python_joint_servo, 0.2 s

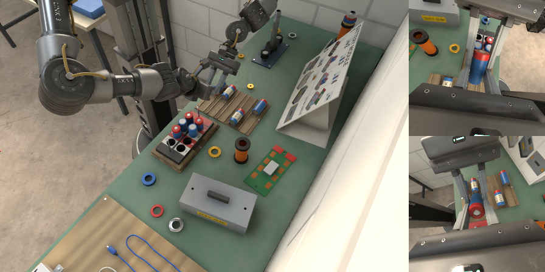R joints 65 34 -107 109 -27 -4 50, 375 -42 982, -12 70 -71, 99 17 0, 31. L joints 55 28 -104 111 -19 -26 60, 371 -20 967, 11 -70 -70, -99 -16 0, 31. Torso joints 946. Base. Camera 894 -529 1708, -43 38 -82, 70 71 -4
right.servo_j([1.127, 0.601, -1.873, 1.902, -0.472, -0.065, 0.867])
right.gripper.move(0.031)
left.servo_j([0.963, 0.493, -1.810, 1.944, -0.338, -0.460, 1.041])
left.gripper.move(0.031)
torso.move(0.946)
base.move(0.000, 0.000, 0.000)

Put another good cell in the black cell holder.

right.servo_j([1.128, 0.603, -1.872, 1.906, -0.473, -0.066, 0.868])
right.gripper.move(0.000)
left.servo_j([0.963, 0.493, -1.809, 1.943, -0.338, -0.460, 1.041])
left.gripper.move(0.041)
